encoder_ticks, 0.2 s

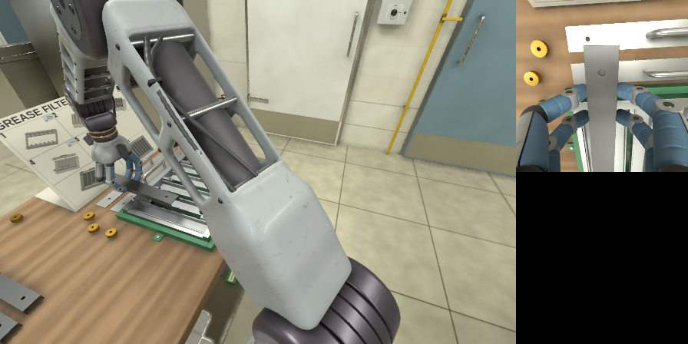R joints 0 41 86 1 54 69, 923 1 84, 0 2 -100, 34 -94 -2, 30, tips 19 -23 146, 18 24 146, -18 23 146, -18 -23 146. Torso joints 392. Base. Camera 277 126 535, 53 -58 -62, -74 -67 0
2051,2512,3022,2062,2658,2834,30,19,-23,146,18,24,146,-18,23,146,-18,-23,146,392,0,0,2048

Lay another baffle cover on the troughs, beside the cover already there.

2118,2506,3031,2052,2655,2761,15,19,-8,140,18,2,138,-18,0,137,-18,-1,138,392,0,0,2048
